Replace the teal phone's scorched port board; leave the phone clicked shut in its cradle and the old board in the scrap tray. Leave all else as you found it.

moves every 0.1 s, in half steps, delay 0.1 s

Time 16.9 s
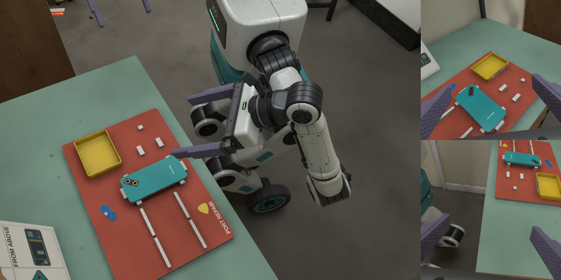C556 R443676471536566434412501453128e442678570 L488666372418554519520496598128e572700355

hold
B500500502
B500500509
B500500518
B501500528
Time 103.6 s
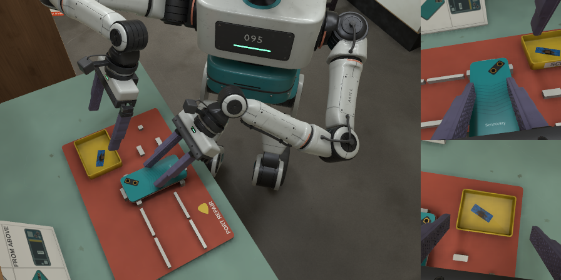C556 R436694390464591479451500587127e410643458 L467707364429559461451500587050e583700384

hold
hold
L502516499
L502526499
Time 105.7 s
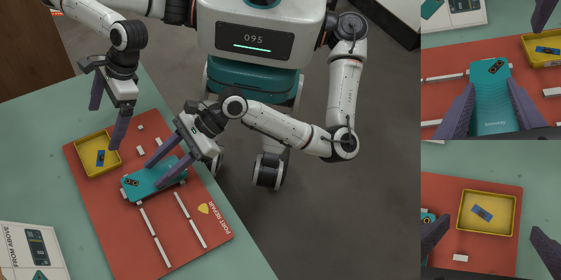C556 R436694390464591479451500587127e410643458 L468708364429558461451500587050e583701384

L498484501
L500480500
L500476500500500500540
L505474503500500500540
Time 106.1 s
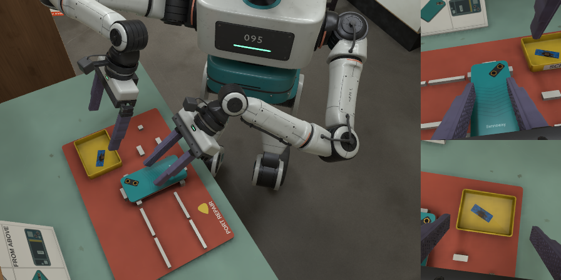C556 R436694390464591479451500587127e410643458 L468705364429559461451500587050e582699384

L512472504500500500540
L525458511501500497540
L539444516504500492540
L549440520505500490540
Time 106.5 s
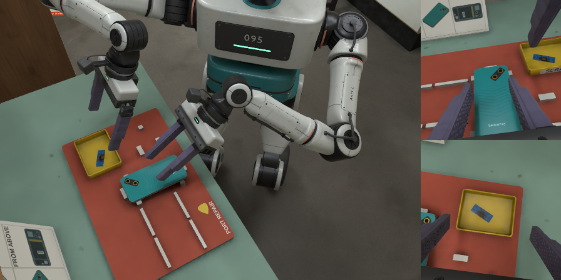C556 R436694390464591479451500587127e410643458 L470698366430559461451500587067e582695382

L551444519505500490540
L539460516
L524476509503500495500
L511490503
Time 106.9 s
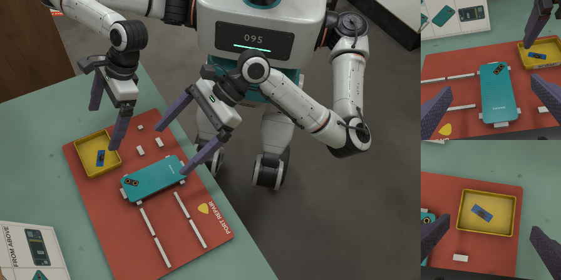C556 R436694390464591479451500587127e410643458 L480686370433564463451500587128e585686380

hold
L500500500
hold
hold
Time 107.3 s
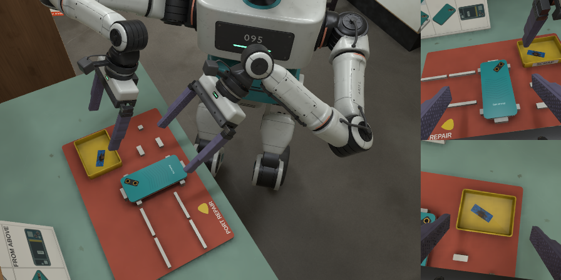C556 R436694390464591479451500587127e410643458 L482685370434566463451500587128e585685380

hold
hold
hold
hold
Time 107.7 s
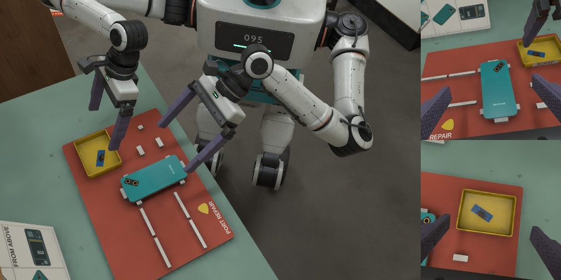C556 R436694390464591479451500587127e410643458 L482685370434566463451500587128e585685380

hold
hold
hold
hold
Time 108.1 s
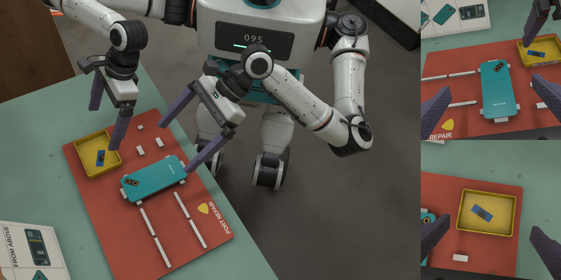C556 R436694390464591479451500587127e410643458 L482685370434566463451500587128e585685380

done
